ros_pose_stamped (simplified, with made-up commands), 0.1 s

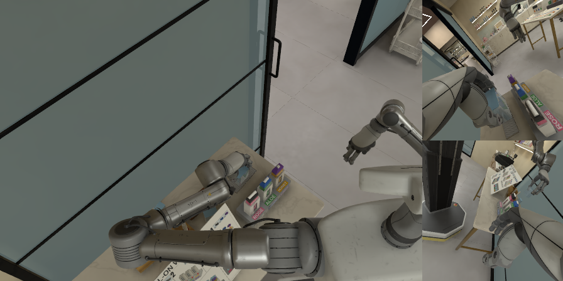R 525 -209 211, 1 -3 -100, -36 93 -3, 57, tips 13 14 134, 26 87 136, 7 87 135, -11 43 71. L 486 271 270, 13 -14 -98, -66 73 -19, 55, tips 12 -13 134, 26 -83 136, 7 -84 135, -11 -47 60. Base. Camera -165 361 1438, 57 1 -82, -10 -99 -8
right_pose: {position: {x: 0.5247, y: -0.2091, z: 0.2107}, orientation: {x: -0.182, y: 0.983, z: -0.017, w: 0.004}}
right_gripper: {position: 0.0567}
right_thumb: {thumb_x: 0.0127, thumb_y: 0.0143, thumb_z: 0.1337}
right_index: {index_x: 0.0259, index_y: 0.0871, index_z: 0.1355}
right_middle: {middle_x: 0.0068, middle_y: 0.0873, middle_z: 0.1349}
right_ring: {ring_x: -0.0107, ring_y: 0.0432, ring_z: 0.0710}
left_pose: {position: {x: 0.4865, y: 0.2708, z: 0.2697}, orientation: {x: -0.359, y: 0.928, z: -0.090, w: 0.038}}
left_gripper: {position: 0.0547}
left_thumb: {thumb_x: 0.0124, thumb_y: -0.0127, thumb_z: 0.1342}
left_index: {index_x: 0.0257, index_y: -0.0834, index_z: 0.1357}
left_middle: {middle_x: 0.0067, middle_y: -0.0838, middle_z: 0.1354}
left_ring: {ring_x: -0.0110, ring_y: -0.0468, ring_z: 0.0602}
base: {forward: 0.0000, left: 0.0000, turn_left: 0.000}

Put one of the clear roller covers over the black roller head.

right_pose: {position: {x: 0.5246, y: -0.2088, z: 0.2108}, orientation: {x: -0.182, y: 0.983, z: -0.017, w: 0.005}}
right_gripper: {position: 0.0566}
right_thumb: {thumb_x: 0.0121, thumb_y: 0.0140, thumb_z: 0.1338}
right_index: {index_x: 0.0258, index_y: 0.0870, index_z: 0.1355}
right_middle: {middle_x: 0.0069, middle_y: 0.0872, middle_z: 0.1349}
right_ring: {ring_x: -0.0107, ring_y: 0.0436, ring_z: 0.0705}
left_pose: {position: {x: 0.4518, y: 0.2446, z: 0.2499}, orientation: {x: -0.356, y: 0.930, z: -0.088, w: 0.033}}
left_gripper: {position: 0.0396}
left_thumb: {thumb_x: 0.0124, thumb_y: -0.0257, thumb_z: 0.1321}
left_index: {index_x: 0.0247, index_y: -0.0772, index_z: 0.1344}
left_middle: {middle_x: 0.0064, middle_y: -0.0776, middle_z: 0.1343}
left_ring: {ring_x: -0.0110, ring_y: -0.0469, ring_z: 0.0603}
base: {forward: 0.0000, left: 0.0001, turn_left: 0.000}
